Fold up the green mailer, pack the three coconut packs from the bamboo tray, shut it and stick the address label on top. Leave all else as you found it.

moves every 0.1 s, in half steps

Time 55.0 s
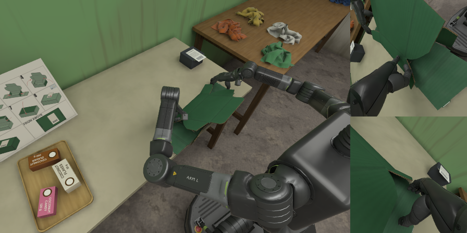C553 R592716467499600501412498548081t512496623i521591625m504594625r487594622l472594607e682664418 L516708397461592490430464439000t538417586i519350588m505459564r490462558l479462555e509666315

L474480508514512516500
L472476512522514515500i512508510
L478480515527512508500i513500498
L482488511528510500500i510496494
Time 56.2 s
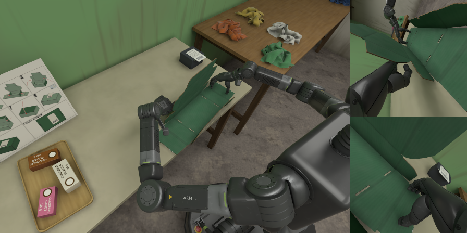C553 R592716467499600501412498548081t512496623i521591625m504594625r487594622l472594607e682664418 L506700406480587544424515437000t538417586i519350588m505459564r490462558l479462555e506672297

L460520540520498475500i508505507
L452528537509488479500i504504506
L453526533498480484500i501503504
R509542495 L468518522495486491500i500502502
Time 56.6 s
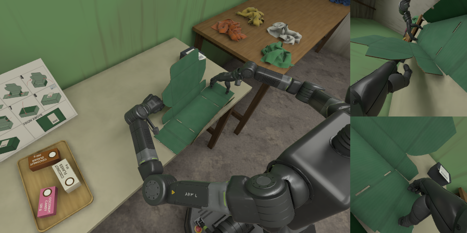C553 R592716467499600501412498548081t512496623i521591625m504594625r487594622l472594607e682664418 L497704413491586550433533433000t538417586i527355596m505459564r490462558l479462555e510674304

hold
hold
hold
R513530496498496498500t503505501i500502500
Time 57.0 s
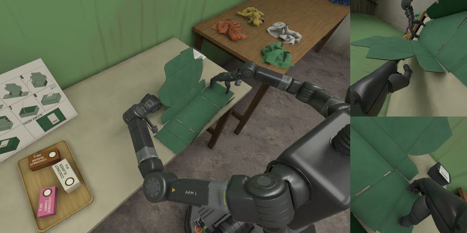C553 R592716467499600501412498548081t512496623i521591625m504594625r487594622l472594607e682664418 L495705414491586549435533431000t538417586i527357597m505459564r490462558l479462555e510674305

R514518498498492498500t503504501i500503500m500500501l500502499 L500502502
R516508500498492498500t502501501i500503500m500500501r500502500l500503499 L499500496496498499500
R514498500498494500500t500499501i500503500m500500501 L496496485492494499500
R512492500t499498500r500502500l500503499 L489492468484490498500
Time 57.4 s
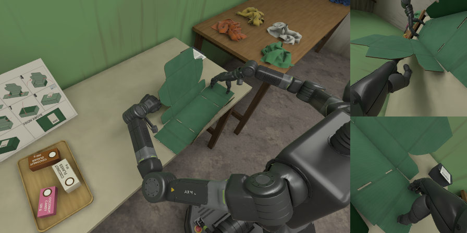C553 R594716467499600500410499544083t515498625i521595625m505598625r487596622l472596607e684663418 L494705413490588547437531429000t538417586i527357597m505459564r490462558l479462555e509674303

R506490499m499499500 L481490451476486496500
R501486496 L478490442472484496500
R499486496 L478492442472484496500
R500486498 L478492444473486494500
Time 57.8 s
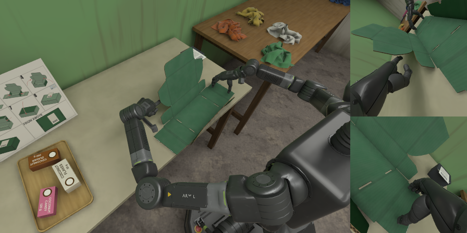C553 R594713467499600500410499544084t515497624i521596625m504596625r487597622l473596606e684662419 L490704401489595528446518418000t538417586i527357597m505459564r490462558l479462555e505669297

R500488500 L478494446473486494500
R500488500 L478494446472484496500
R500490498 L479494448472486496500
R502492498 L487494468482492497500
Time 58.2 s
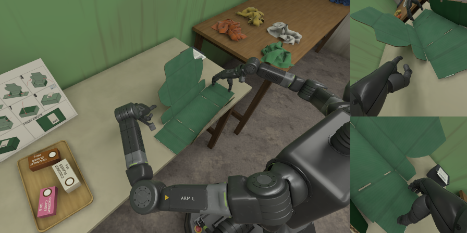C553 R594711467499600500410500543084t515497624i521596625m504597625r487597622l473596606e685662419 L485703389490599507456502410000t538417586i527357597m505459564r490462558l479462555e501664293

hold
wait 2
L502498498
hold
R503496496
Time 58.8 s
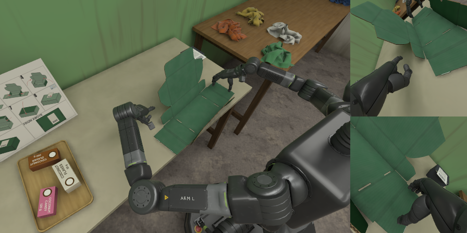C553 R594711467499600500410500543084t515497624i521596625m504597625r487597622l473596606e685662419 L484703387491599504457500410000t538417586i527357597m505459564r490462558l479462555e501663293

R505496495
hold
hold
hold
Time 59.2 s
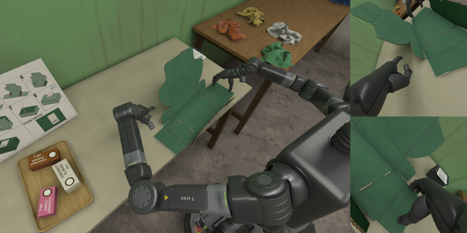C553 R595711467499600500410500543084t515497624i521596625m504597625r487597622l473596606e685661419 L484703387491599504457500410000t538417586i527357597m505459564r490462558l479462555e501663293

R498460486503490507500t500505500i500495500m500494500r500495500l500495502 L500494490494500501500
R494422471504480513500t500511500i500489500m500489500r500489500l500490503 L497490477486502502500
R494412457506478515500t500511500i500488500m500488500r500489500l500488502 L494486471483502504500
R490426442506480515500t500511500i500489500m500488500r500488500l499489500 L494488471481502503500
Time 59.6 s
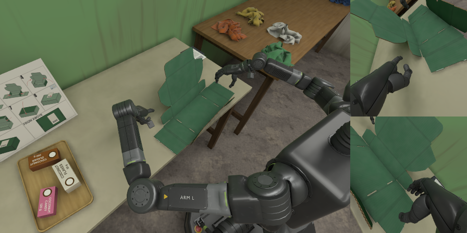C553 R593696460490599503406490531062t515508625i521585625m504585625r487586622l473583610e690658419 L483701382489599494456490411000t538417586i527357597m505459564r490462558l479462555e500661293

R485444425504488513500t500510500i500488500m500488500r500488500l499493499 L494488475481502503500
R480462414501500506500t500510500i500488500m500488500r500488500l500492499 L495488477483502504500
R478478406500512502500t500510500i500490500m500493500r500493500l500495500 L495488477485502504500
R477490399498518498500t500509500m500495500r500495500l500495500e492506499 L495490477485502504500
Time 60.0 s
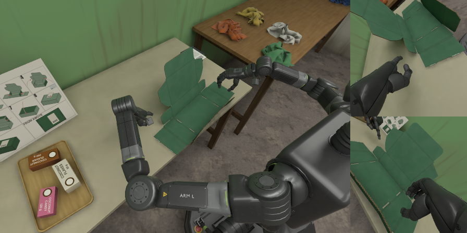C553 R589689441486599505407486533036t515520625i521571626m504572625r487573622l472574609e694658418 L482699377486597482455478413000t538417586i527357597m505459564r490462558l479462555e499658294

R477500399497518495500t500503499i500497499r500496500l500497500 L497490479486502502500
R476504401497514493500t501516496i500490498m500493499 L497490479486502502500
R476520405497506493500t500502500i500499500m500499500 L497492479486502502500
R478528414499500496500t501511498i500495499m500498499 L497490479485502504500
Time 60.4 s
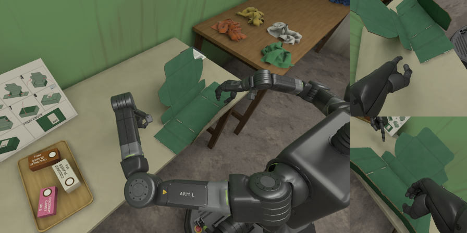C553 R583692420491600504409490541022t516530623i521565625m504568625r487569622l472572609e688662418 L480697372484595472454468417000t538417586i527357597m505459564r490462558l479462555e498655295

R488520448498498498500t499494502i500505501m500502501 L498492488
R497504481
hold
hold
L502498498
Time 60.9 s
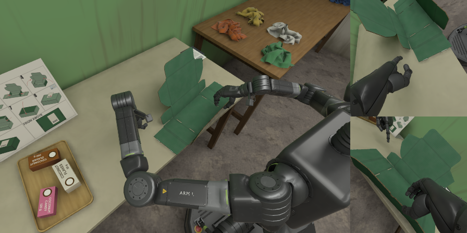C553 R582694416492600504409491540029t515525625i521569625m504569626r487569622l472572609e685665417 L480697371483594470454466418000t538417586i527357597m505459564r490462558l479462555e498654296

L502498498
R502498500
R504498503
hold
hold
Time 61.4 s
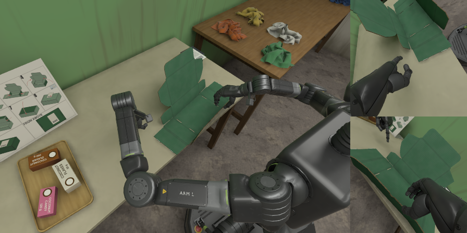C553 R582694416492600504409491540029t515525625i521569625m504569626r487569622l472572609e685665417 L480697371483594470454466418000t538417586i527357597m505459564r490462558l479462555e498654295

hold
R500514498
R501530496
R503538496
